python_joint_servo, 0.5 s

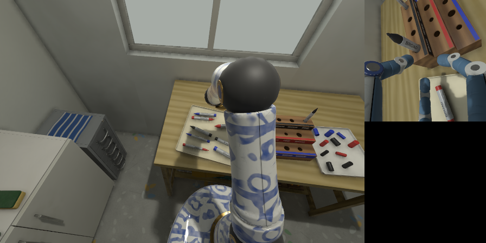R joints -27 30 -16 114 -61 54 -63, 521 -92 183, 22 -77 -60, -42 48 -77, 43, tips 0 -29 146, 26 15 146, -25 14 146. Torso joints 533. Base. Camera 14 161 750, 61 8 -79, 13 -99 0
arm.servo_j([-0.477, 0.524, -0.281, 1.987, -1.061, 0.951, -1.099])
arm.gripper.move(0.043)
arm.move_thumb(0.000, -0.029, 0.146)
arm.move_index(0.026, 0.015, 0.146)
arm.move_middle(-0.025, 0.014, 0.146)
torso.move(0.533)
base.move(0.000, 0.000, 0.000)

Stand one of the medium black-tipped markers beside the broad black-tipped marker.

arm.servo_j([-0.316, 0.408, -0.175, 1.930, -0.673, 0.921, -1.308])
